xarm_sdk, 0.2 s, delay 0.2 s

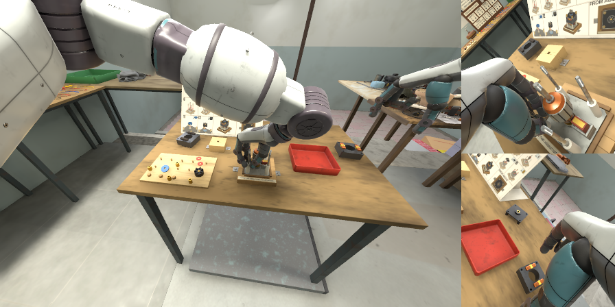R 725 -450 220, 0 1 -100, 87 49 0, 63, tips 21 1 153, 21 114 155, 9 55 93. L 663 -29 74, 1 7 -100, -54 -84 -7, 2, tips 21 -46 153, 34 -68 154, 9 -69 155. Base. Head 4 38. Camera 265 6 419, 79 6 -61, 7 -100 0
right.set_servo_cartesian([724.9, -449.9, 219.7, 179.7, -0.3, 119.0])
right.set_gripper_position(452)
right.move_thumb(21.1, 0.9, 153.2)
right.move_index(21.0, 114.4, 154.6)
right.move_middle(8.5, 54.7, 92.7)
left.set_servo_cartesian([663.2, -28.7, 74.1, -176.1, 1.6, -32.4])
left.set_gripper_position(15)
left.move_thumb(21.2, -45.9, 153.1)
left.move_index(33.7, -67.9, 154.4)
left.move_middle(8.5, -68.7, 154.8)
base.move(0.0, 0.0, 0.0)
head.move(4.3, 37.9)

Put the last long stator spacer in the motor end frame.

right.set_servo_cartesian([724.7, -450.2, 219.7, 179.7, -0.3, 119.0])
right.set_gripper_position(448)
right.move_thumb(21.1, 1.2, 153.2)
right.move_index(21.1, 114.2, 154.6)
right.move_middle(8.6, 54.3, 92.2)
left.set_servo_cartesian([663.1, -28.6, 74.5, -176.1, 1.6, -32.4])
left.set_gripper_position(41)
left.move_thumb(21.5, -43.2, 153.2)
left.move_index(33.6, -71.3, 154.2)
left.move_middle(8.4, -71.5, 154.7)
base.move(-0.1, -0.1, 0.0)
